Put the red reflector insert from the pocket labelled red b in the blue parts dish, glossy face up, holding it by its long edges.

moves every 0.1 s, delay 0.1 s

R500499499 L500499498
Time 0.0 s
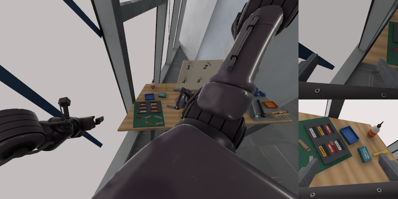C550 R536624360446560558540458581110e570508326 L427604308484578561598506518110e390527213

R497501501498499499500
R492505504496496496460
R485510509493494494460
R478514513490493493460 L500500499
R474518517489492492464
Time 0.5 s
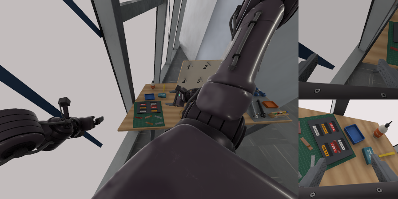C550 R530627364446568550532462587075e567506326 L427604308484578561598506518110e390527213

R472523519489491491500
R471527520488491491500
R472529519488492491500e489521520
R477530516489492491500
R481532511489491491500
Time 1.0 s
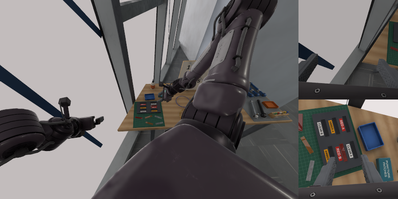C550 R515642375453585524512479597046e561511333 L427604308484578560598506518110e390527213

R487530506489491491500 L500499498
R494525502489492491500
R498518499491493493500
R499512497494495495500
R500506497497497497500
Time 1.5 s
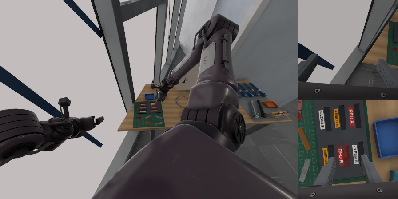C550 R510657377465594500496498600046e555525341 L427604307484578560598506518110e390527212

R500501498
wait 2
R500499499
R500499499500500500478
R498503498
R494509498
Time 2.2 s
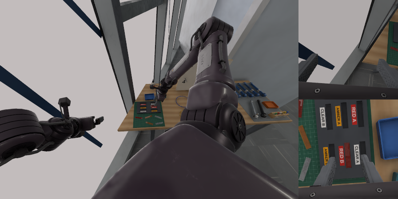C550 R510658377467594498494500600046e552526343 L427604307484578560598506518110e390527212

R492513498
R493515497
R496513497
R499509498
R500506499
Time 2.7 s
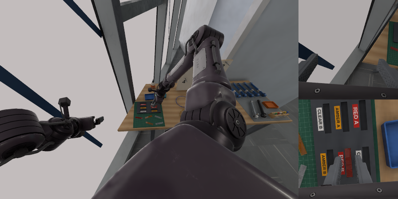C550 R507666376467594498494500600024e549532345 L427604307484578560598506518110e391527212

R500503499
hold
hold
R500500499500500500484
hold
hold
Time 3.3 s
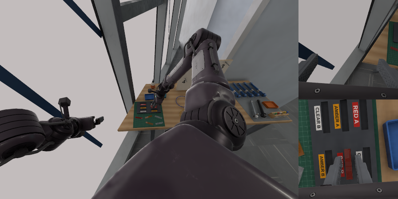C550 R507668377466594498494500600024e549534346 L427604307484578561598506518110e390527213

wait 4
R500500498500500500490
hold
hold
R500497498
R500492499
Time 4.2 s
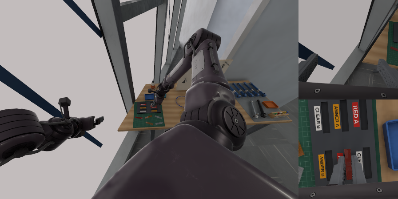C550 R507668377466594498494500600011e549534346 L427604307484578560598506518110e390527213

R499484503
R498479508501499500500
R496476518500498500500
R494477528500498500500
R492484537500498500500
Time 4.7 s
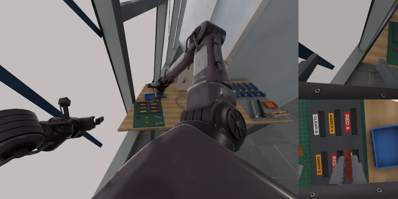C550 R505658383466594497492500600011e549529345 L427604307484578561598506518110e390527213

R491492540500498500500
R493499533
R496501517501499500500
R499500503
hold
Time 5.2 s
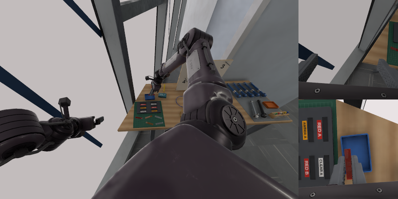C550 R502656399467594496489500599011e543534346 L427604307484578560598506518110e391527212

hold
hold
hold
hold
R500498498
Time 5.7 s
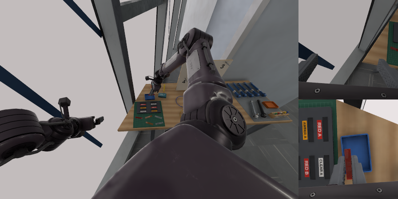C550 R502656399467594496489500599011e542534347 L427604307484578560598506518110e391527212

R500497497
hold
hold
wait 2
R501498498 L500501499
Re499503500 L500504498e500506501
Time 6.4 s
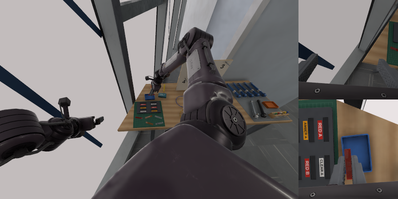C550 R502656399467594496489500599011e543534347 L427604307484578560598506518110e391527212

Re500504499 L501508498e500511501
Re500505498 L501511498e500514501
R500497499e501506498 L500514499e500515501
Re502507497 L500516498e500517501
Re502508497 L500517498e500519501
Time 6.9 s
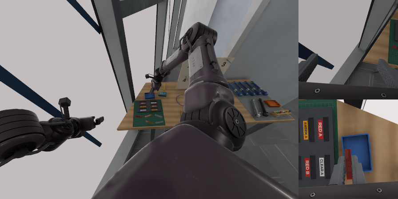C550 R502651399466594497489500599011e544529345 L427604307484578560598506518110e390527212

Re501508496 L500518498e500520501
Re501508496 L500519499e500521501
Re501509496 L500519499e500521501
Re501509496 L500517499e500519501
R500499499e500509497 L500515498e500517501
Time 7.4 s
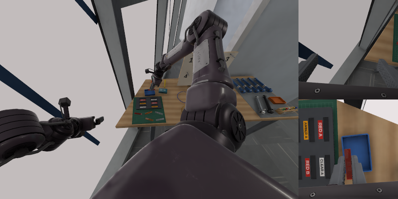C550 R502640399466594497489500599011e546522343 L427604307484578560598506518110e390527212

Re500508498 L501513498e500515501
Re499507498 L501511498e500513501
R500499498 L500508499e500509501
R500500498 L500504499e500505501
hold
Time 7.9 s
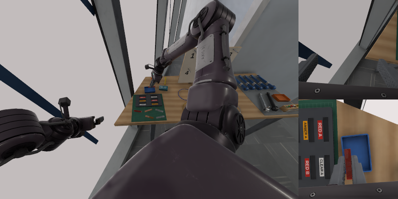C550 R502632399467594497489500599011e547517341 L427604307484578561598506518110e390527212

hold
hold
R496499503
R491501508
R490511509
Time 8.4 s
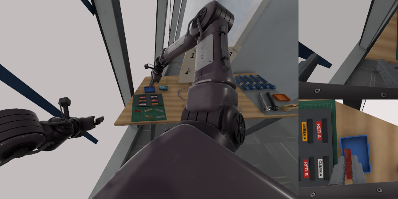C550 R500632400467594496489500599011e546518341 L427604307484578561598506518110e390527213

R492521507500499500500
R496522503
R499518500
R500512499
R501508498501499500500
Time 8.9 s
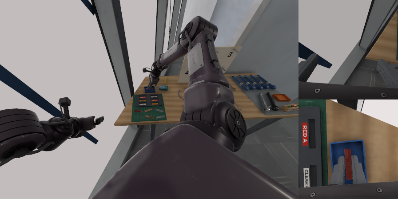C550 R498643403467594495488501599011e541526345 L427604307484578560598506518110e391527212

R501505498
R500502499
R500500499
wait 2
R500499498
R500499498500500500513
hold
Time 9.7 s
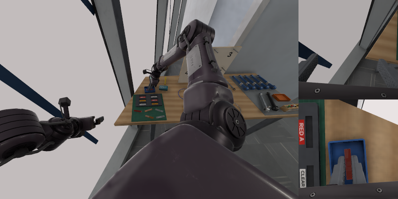C550 R498645403467594496487500599011e541528346 L427604307484578560598506518110e391527213

hold
hold
hold
L500499498
hold
R500493498
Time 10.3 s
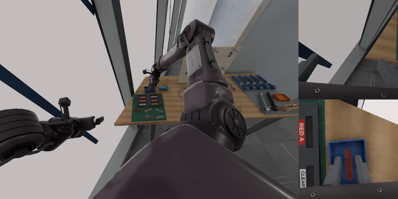C550 R498645403467594496487500599024e541528346 L427604307484578560598506518110e391527212

R501486498
R503476499
R505468499500500500540
R508461500500500500540
R511459500500500500540
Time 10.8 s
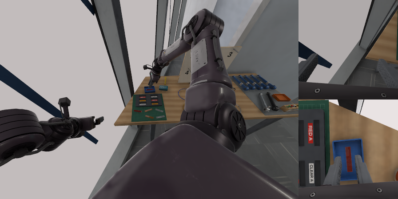C550 R499634403466594496487500599024e543522343 L427604307484578560598506518110e390527212

R511467500500500500540
R509478499499500500526
R505489499
R502496499
hold
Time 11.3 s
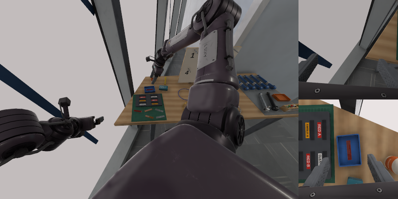C550 R503621404466594495487500599069e547513339 L427604307484578560598506518110e390527212

hold
hold
hold
hold
hold
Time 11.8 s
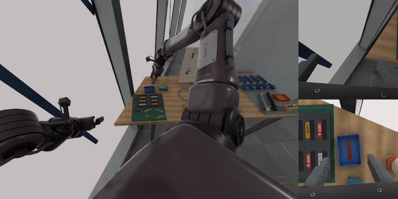C550 R504621404466594495487500599069e547513339 L427604307484578560598506518110e390527212

hold
hold
hold
hold
hold
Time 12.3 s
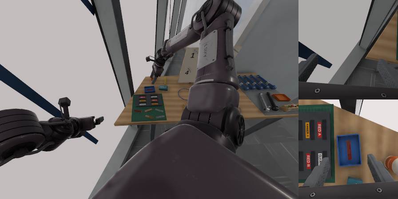C550 R504621404466594495487500599069e547513339 L427604307484578560598506518110e390527212

done
